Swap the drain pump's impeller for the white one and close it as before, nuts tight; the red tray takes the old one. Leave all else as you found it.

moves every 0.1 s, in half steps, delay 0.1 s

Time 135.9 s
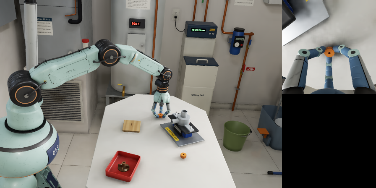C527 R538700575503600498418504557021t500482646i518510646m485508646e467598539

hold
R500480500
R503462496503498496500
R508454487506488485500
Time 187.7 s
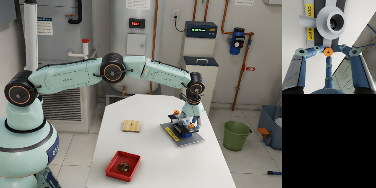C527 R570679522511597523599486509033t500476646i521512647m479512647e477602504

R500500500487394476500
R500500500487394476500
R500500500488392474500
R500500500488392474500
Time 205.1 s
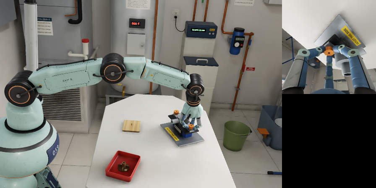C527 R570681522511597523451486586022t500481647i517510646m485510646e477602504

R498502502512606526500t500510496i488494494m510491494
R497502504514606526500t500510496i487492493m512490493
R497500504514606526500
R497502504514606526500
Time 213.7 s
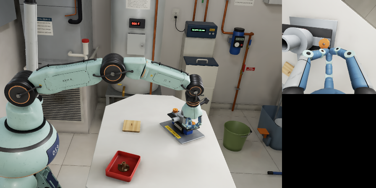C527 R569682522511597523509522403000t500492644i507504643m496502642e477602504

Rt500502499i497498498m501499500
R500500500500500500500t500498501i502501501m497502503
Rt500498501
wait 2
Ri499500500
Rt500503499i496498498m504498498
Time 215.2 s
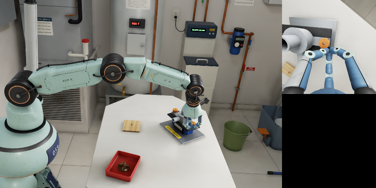C527 R570681522511597523509522403001t500492647i508505647m493504647e477602504

R500492500t500504498i496498498m504497498
R500488500t500505497i494496497m507496497
R500488500t500505497
R500486500
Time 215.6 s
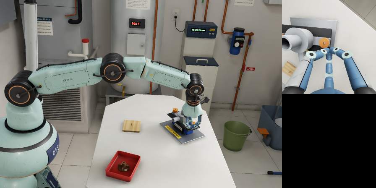C527 R570680522511597523509522403000t500493647i507504647m494504647e477602504

R500486500
R500490500
hold
hold
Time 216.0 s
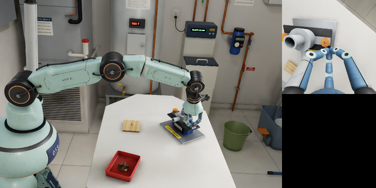C527 R570677522511597523509522403000t500493647i507504647m494504648e477601504

R501486504498502500500
R505472511494506499500t500499499i499500498m500500498
R507472521488514496500t500489499i508505499m491505499
R510484526485518494500t500483499i514508499m485509499
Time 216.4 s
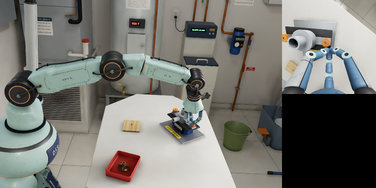C527 R570674523512597521507520402000t500492647i507504647m494504647e477600505

R512490528487518494500t500485500m486508500
R511492522489516494500
R506496513492508497500
hold
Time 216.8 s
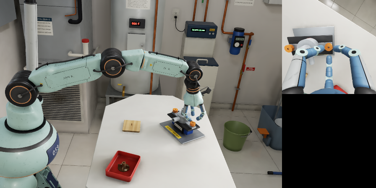C527 R573672528518598509495510401031t500476647i520511646m480512646e476599511

hold
hold
hold
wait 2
R500514500
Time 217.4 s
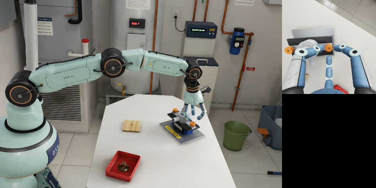C527 R573671529518598508494509401033t500475647i521512646m479513647e476600512

R500530500
R500536500
R500532500
R500530500
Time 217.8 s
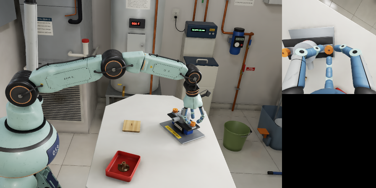C527 R573678529518598508494509401033t500475647i521512646m479513647e476602512

R500524500
R500514500
R500504500
hold
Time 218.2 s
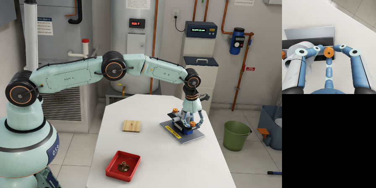C527 R573681529518598508494509401033t500475647i521512646m479513647e477603512

hold
Rt500505500i497498500m504497500
hold
Rt500505500i497498500m504497500
Rt500505500i496498500m505497500
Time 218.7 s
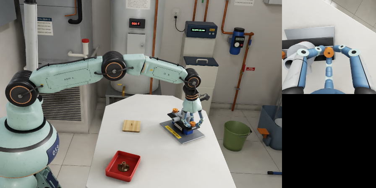C527 R573681529518598508494509401027t500479647i519511646m481511647e477603512

Rt500501500m500500499
Rt500501499i500501500m502499499
Rt500506497i494497497m508495496
Rt500510496i490494495m513492494
Rt500510496i489493495m513492494
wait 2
R500500500504520503500t500510496i490493495m512492494
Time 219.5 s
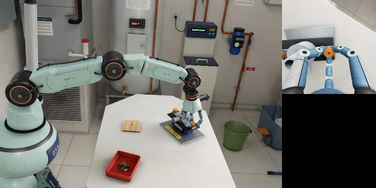C527 R573681529518598508495509401022t500481646i516510646m483510646e477603512

R500500500507538505500
R500500500508538503500
R500500500506530503500
R500500500504524503500
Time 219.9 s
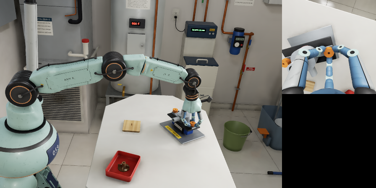C527 R573681529518598508471513405022t500481647i517509646m484511646e477603512

R500500500504518501500i488495494m511490494
hold
Rt500512495i486494494m512488493
Rt500514494i485494493m513487492
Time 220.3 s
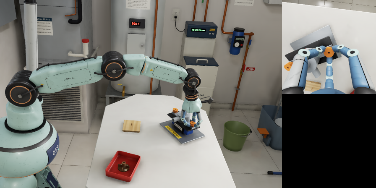C527 R573681529518598508462514409022t500481647i517508646m484511646e477603512

Rt500515493i483493491m515486491
R500498500500502500500
R500498500502510502500
R502500500504518503500m514485490
R502500500504520501500
R500500500502516500500
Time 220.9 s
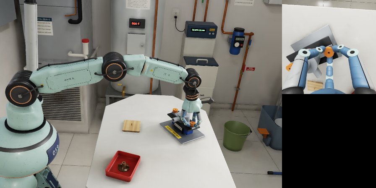C527 R573681529517598508455515412022t500481647i517508646m485512647e477604512

R502500500502510500500i482495491m513482490
hold
Rm512481490
hold
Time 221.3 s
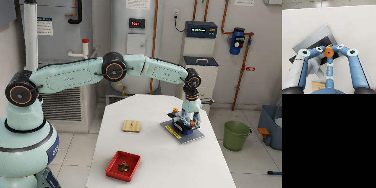C527 R573681529517598508449515415022t500481647i517508646m485513646e477604512

R502498500t500511495i487496494m511488493
Rt500504498i495499498m503495498
R502496500t500499500i501500500m499500500
R500494500t500497500i502501500m497501500
R500488500t500495500i504502500m496502500
R500476500t500483499i515510500m485507499
